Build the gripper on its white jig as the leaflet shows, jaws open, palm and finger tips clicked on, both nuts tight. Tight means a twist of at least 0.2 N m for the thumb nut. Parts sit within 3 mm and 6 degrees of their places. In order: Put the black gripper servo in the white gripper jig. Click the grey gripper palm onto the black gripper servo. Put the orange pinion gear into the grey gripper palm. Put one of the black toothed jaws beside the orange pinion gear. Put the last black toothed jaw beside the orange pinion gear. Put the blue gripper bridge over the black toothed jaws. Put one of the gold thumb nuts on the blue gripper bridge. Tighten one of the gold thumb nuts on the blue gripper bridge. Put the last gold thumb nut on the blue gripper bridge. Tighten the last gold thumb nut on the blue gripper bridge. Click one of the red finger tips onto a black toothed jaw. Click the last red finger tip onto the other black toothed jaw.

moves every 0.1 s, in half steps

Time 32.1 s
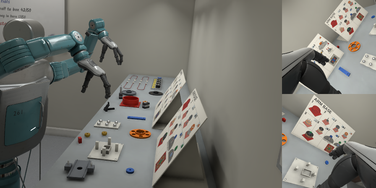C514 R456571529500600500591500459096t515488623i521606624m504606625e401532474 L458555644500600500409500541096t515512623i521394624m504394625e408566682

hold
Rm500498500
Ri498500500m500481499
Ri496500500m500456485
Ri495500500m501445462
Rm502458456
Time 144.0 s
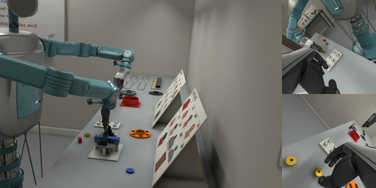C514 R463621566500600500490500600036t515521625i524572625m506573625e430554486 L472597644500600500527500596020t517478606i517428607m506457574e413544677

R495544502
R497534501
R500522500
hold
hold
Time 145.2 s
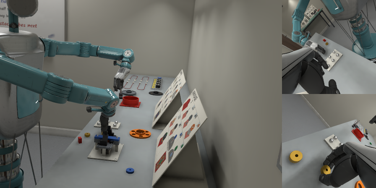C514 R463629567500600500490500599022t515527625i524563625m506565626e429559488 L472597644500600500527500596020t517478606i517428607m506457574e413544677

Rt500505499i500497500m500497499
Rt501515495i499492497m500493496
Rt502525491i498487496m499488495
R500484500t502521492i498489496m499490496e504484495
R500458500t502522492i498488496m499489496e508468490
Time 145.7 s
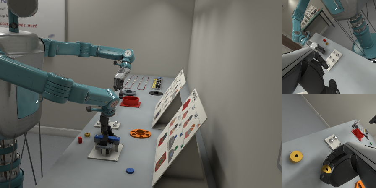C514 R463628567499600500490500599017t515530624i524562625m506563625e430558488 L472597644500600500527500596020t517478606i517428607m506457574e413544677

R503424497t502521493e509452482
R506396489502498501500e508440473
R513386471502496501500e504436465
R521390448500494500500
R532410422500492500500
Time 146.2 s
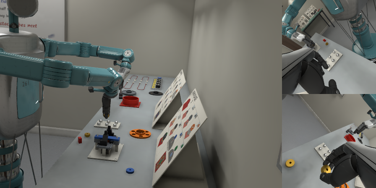C514 R465602561500600500487500599017t515530624i524562625m506562625e431543480 L472597644500600500527500596020t517478606i517428607m506457574e413544677

R540442400499490502500
R548474385499490502500e487496455
R550496380500490500500t502519493i498489496m500491496e486502461
R548510385500492500500t502519494e489510473
R540526400499494502500e495518490
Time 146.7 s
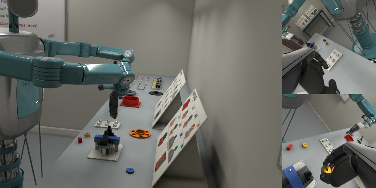C514 R477595531500600501479499598017t515530624i524562625m506562625e428542469 L472597644500600500527500596020t517478606i517428607m506457574e413544677

R530542428497496501500
R515554465498498499500t502520493
R503554491
R500544500
R500528500
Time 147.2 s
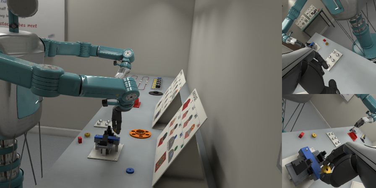C514 R481607522500600501477499597017t515530624i524562625m506562625e427549470 L472597644500600500527500596020t517478606i517428607m506457574e413544677

Rt502522493i498488496m500490496
R499502502
hold
Rt502521493i497489496
R500500500t502519494m500491497
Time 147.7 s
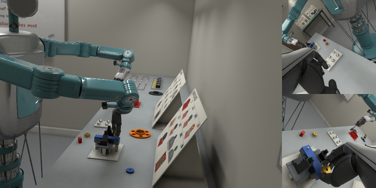C514 R481609522500600500477500597017t515530624i524561625m506562625e427550470 L472597644500600500527500596020t517478606i517428607m506457574e413544677

R498502499498500499500t502518494i498490497m500492497
R498504499
R499504502
R501506504t501517495i498490497
R501506504t501516495
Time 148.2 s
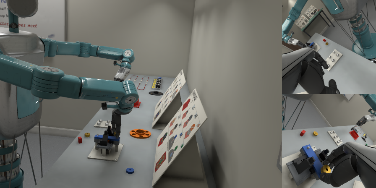C514 R481610522500600499477501597017t515530624i524562625m506562625e427550470 L472597644500600500527500596020t517478606i517428607m506457574e413544677

R501506503m500492497
R500508500t501516495i498491497m500493497
R500508500t501515495
hold
Rt501516495i499491497
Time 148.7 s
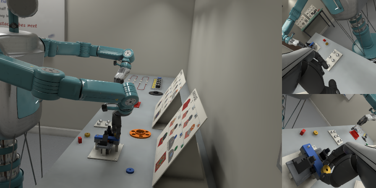C514 R481612523500600499477501597017t515529624i524562625m507562625e427551471 L472597644500600500527500596020t517478606i517428607m506457574e413544677

Rt502519495i499490497m499492497
Rt502520494m499491497
R500500500500506500500i498489496
R500500500502518501500t502519494
R501500498500542500500t502517495i498490497m500492497e485490454
R503500499500572500500t502516495i498491497m500493497
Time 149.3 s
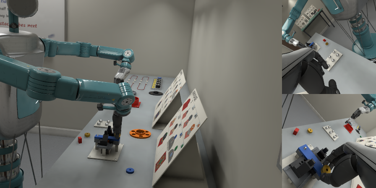C514 R481612522500600499499501600017t515530624i524562625m506562625e425551466 L472597644500600500527500596020t517478606i517428607m506457574e413544677

R501500498500586500500i498492497e469468432
R501500498501582498500t501515496e478450449
R501500498500574500500m500493497
R500500500502550501500t501516495i499490497e494452487
R500500500502522501500t502517495m500492497
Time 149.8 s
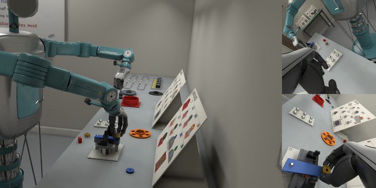C514 R481612523500600500556500583017t514529624i524561625m506562625e421539455 L472597644500600500527500596020t517478606i517428607m506457574e413544677

hold
hold
R501500498498496499500t502515495i498492497m500493497
R500500500500488500500t501507498i499496499m500497499
R500498500500462500500t500499500i500501500m499500500e499546502
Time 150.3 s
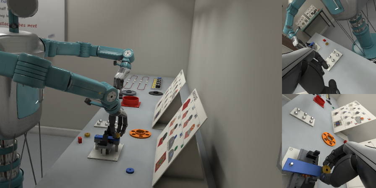C514 R481612523500600500551500586018t515529624i524562625m507562625e421539455 L472597644500600500527500596020t517478606i517428607m506457574e413544677

R501498498500436500500m500501500e503572516
R501498498500422500500t499499500i500501500m500502500e514572539
R501502498500406500500t499498500i500501500m500503500
R500504500500404500500t499496500i500502500m500504500
R499500502502438501500t500497500i500502499m500504500
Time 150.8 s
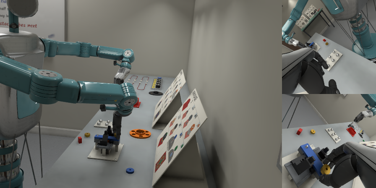C514 R481612523499600501479499598026t514525624i525566626m506567626e426554469 L472597645500600500527500596020t517478606i517428607m506457574e413544677

R499500502500476500500t500499500i500502499m500502500
Rm500501500
R500500500
Rt501504500i499498501m500496500
R500500500498502499500t501506500i499497501m500494500
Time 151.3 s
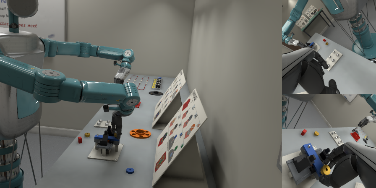C514 R481612523500600500474500597025t515527624i524567625m506566626e427554472 L472597644500600500527500596020t517478606i517428607m506457574e413544677

R501500498498504499500i499496500
R501500498498506499500t500501500i500499500m500499500
R500500500500516500500t501516495i499493497m500493496
R498500499501554498500t503529488i498486495m499486493
R499500497499588497500t504531487i498485495m499486493e462480410
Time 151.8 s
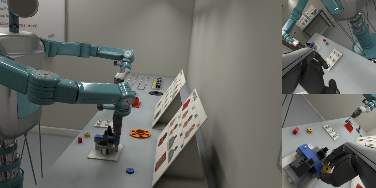C514 R481612522500600498502502600017t514531624i524564625m506563625e425554466 L472597644500600500527500596020t517478606i517428607m506457574e413544677

R499498497501592498500t504525490i498488496m499488495
R498498499503584499500t504528488i497485495m500486494e478456449
R499498502502578501500t505531486i497483494m500484493
R497498501502572501500t505530486e490468480
R497498501502568501500t504528488i497485495m499485494e492492487
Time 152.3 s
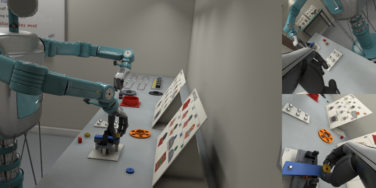C514 R481612522500600499568501573016t514532623i524563625m507563625e419544453 L472597644500600500527500596020t517478606i517428607m506457574e413544677

R498500499500570500500t504524490i497487495m498487494
R499500502500578500500t504522492i498488496m499488495
R499500502501588498500t504520492i498489496m499489495
R499500502499598497500t503520493m500490496
R502500501498606499500t503519493i498489497e531520560
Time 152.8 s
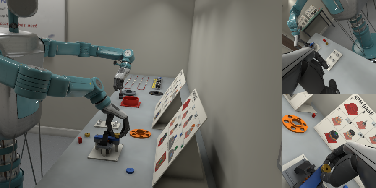C514 R480612522500600500600500504017t515531623i524564625m506563625e421548456 L472597644500600500527500596020t517478606i517428607m506457574e413544677

R502498501500612500500t503522492i498488496m500489495
R502498501498614499500t504524491i498487496m500488495e538520590
R500498500498614499500
R499498502498614499500
R499498502497614501500e519508607
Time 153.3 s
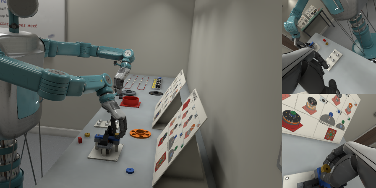C514 R481612523501600500555500417017t515531624i524563625m507563625e429554479 L472597644500600500527500596020t517478606i517428607m506457574e413544677

R497500501497614501500e516484608
R498498499498610499500t504523491i498488496m499489495e511480604
R500498500500598500500
R500498500500588500500e495498592
R497498501500560500500
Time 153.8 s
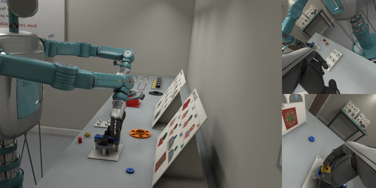C514 R481612523500600500469500405016t515531623i524563625m506563625e431552505 L472597644500600500527500596020t517478606i517428607m506457574e413544677

hold
R500498500500504500500t504522492
Rt503515495i498492497m500493497
hold
Rm500492497
Rt503517494i498490497m500491496
Rt502512496i499493498m500494497
R500498500500496500500t501503500i500498500m500499500
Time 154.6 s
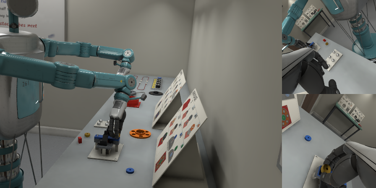C514 R481612523501600499464500407017t515531623i524564625m506563625e431552508 L472597644500600500527500596020t517478606i517428607m506457574e413544677

R500498500500482500500t500499500i500501500m500501500
R500498500500452500500t500499500i500502500m500501500
R500498500499428502500t500499500i500502500m500502500
R501496498499410502500t500499500i500502500m500502500
R501496498499396502500m500502500e501470409
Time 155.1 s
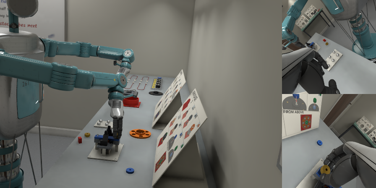C514 R481611523501600499513499401023t515528624i524567625m506566625e432550494 L472597644500600500527500596020t517478606i517428607m506457574e413544677

R498498499499386502500i500500499
R496500499501384503500t500500499i500499500e485466399
R496500499501384503500
R498500499502384501500e471474403
R500502500502384501500
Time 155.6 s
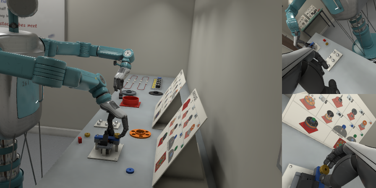C514 R481611522500600499593499463024t515527623i524566625m506567625e428542468 L472597644500600500527500596020t517478606i517428607m506457574e413544677

R500502500501384503500e463480419
R501502498501392503500t500499501
R500502500502410501500e479472465
R502502501502424501500
R504500499502438501500
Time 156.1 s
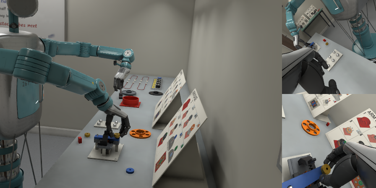C514 R480612522500600498586501551026t515526624i524567625m506567625e421535455 L472597644500600500527500596020t517478606i517428607m506457574e413544677

R505500498502466501500
hold
hold
R499500502500502500500m500499500
R499500502502504501500t500504500i500496500m500495500
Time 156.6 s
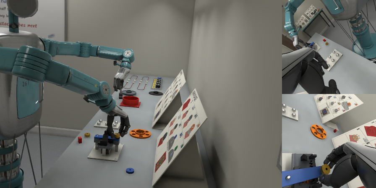C514 R481612522500600499578500563025t515526624i524566625m506567625e421535455 L472597644500600500527500596020t517478606i517428607m506457574e413544677

R499500502502506501500
R500502500500510500500t500504500i500496500m500496500
R498502499498536499500t501506499i499497499m500497499
R497502501500566500500t502521493i498490497m499490496
R500500500500586500500t504533486i497484494m499483492
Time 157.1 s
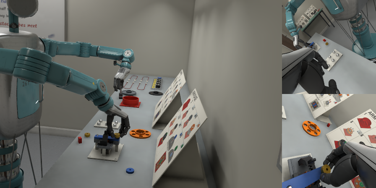C514 R480612523500600500592501540018t515530624i524563625m506564625e421537456 L472597644500600500527500596020t517478606i517428607m506457574e413544677

R502500501501596498500t505533485i497483493m499483491
R501500503499600497500t504532486i497482494m499482492e530520558
R499498502498600499500t504530487i497483494m499483493
R500498500498600499500t504529487i497484494m500484493e531516579
R500500500500602500500t503526490i498486495m501487494
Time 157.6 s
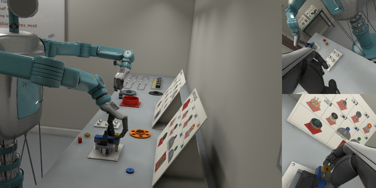C514 R481612523500600500588500453016t515531624i524563625m505562625e428542471 L472597644500600500527500596020t517478606i517428607m506457574e413544677

R499500502500602500500t502522492i498488496m501489495
R499500502498600499500t502519494i498490497m500490496e515522588
R501500503498598499500t502516495i498492498m500492497
R499498502498598499500t502514496i499493498m500493497
R499500502500594500500t501513496
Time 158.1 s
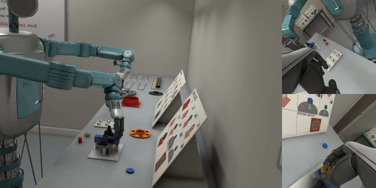C514 R481612523500600500515500401017t515530624i524563625m507563625e432549493 L472597644500600500527500596020t517478606i517428607m506457574e413544677

R500500500500586500500t501512496i499493498
R500500500500574500500t502514496
R500500500498544499500t502517495i498492497m499491496
Rt503520494i498490497m499489496
Rt503522493
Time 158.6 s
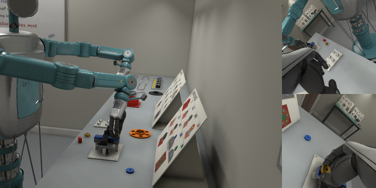C514 R481612523500600500464500407017t515530624i524562625m506563625e430552509 L472597645500600500527500596020t517478606i517428607m506457574e413544677

Rt503523492i498489496m499489495
Rt502516495i498492498m500492497
R500500500500496500500t500504499i499498499m500498499
R500500500500484500500t500499500i500501500m500501500
R501498498500456500500t500499500i500501500m500501500e508488448
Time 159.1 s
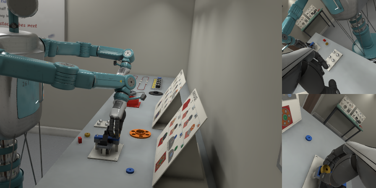C514 R481612523500600499469499405019t515529624i524564625m506563625e431552507 L472597644500600500527500596020t517478606i517428607m506457574e413544677

R503498499500428500500t500498500i500502500m500502500
R501498498500410500500t499498500i500502500m500502500
R498496499502398501500t499497500i500503500m500503500
R498496499501388503500e495466401
R498498499499384502500t500499500
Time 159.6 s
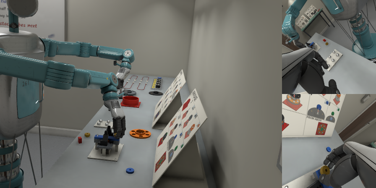C514 R481611523500600500550500414026t515525624i524567625m506567626e431546484 L472597644500600500527500596020t517478606i517428607m506457574e413544677

R498500499500384500500i500501500m500501500e480468403
R497500501502384501500
R498500499501384503500e465478409
R500502500501384503500
R502502501502392501500e467482437
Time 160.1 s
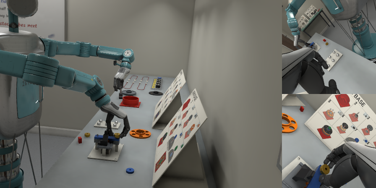C514 R480611523500600499600500503027t515525624i524568625m506568626e424540460 L472597644500600500527500596020t517478606i517428607m506457574e413544677

R502504501502410501500e479474463
R503502499502426501500
R503500499502438501500e496474494
R504498499503462499500
R504498499503486499500
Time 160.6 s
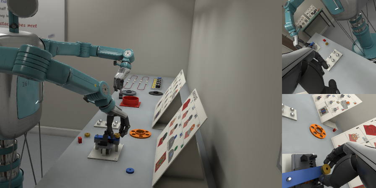C514 R481612523500600500578500562027t515525624i524568625m506568626e421534455 L472597644500600500527500596020t517478606i517428607m506457574e413544677

hold
hold
Rt500503500i499497500m500496500
R501500503499504502500t500505500i499495500m500494500
R501500503499506502500t500505500i500495500
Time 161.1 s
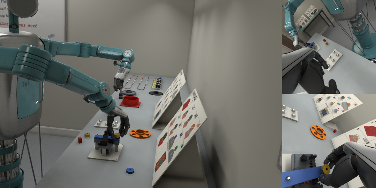C514 R481612523500600500578500562022t515528624i524566626m506565626e421534456 L472597644500600500527500596020t517478606i517428607m506457574e413544677

R500500500500510500500t500501500i500499500m500499500
R498502499498536499500t501514496i499493498m500494497e500514500
R498502499498566499500t503528489i498487495m499487493
R499500502500586500500t504532486i498484494m499484492
R501500503501596498500t504530487
